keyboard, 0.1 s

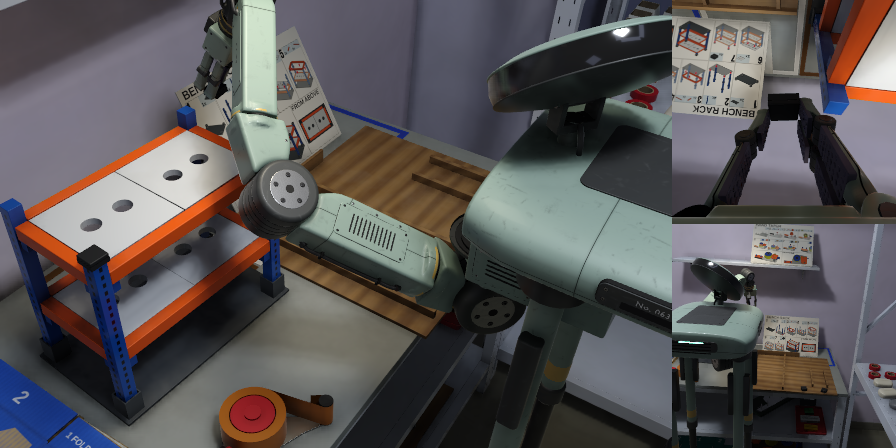R -211 654 1221, -37 87 34, -55 9 -83, 31. Base. Camera 1043, 1 63 78, 100 -2 0

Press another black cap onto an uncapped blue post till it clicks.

> a12 r1 s11 k1 e1 j1 x9
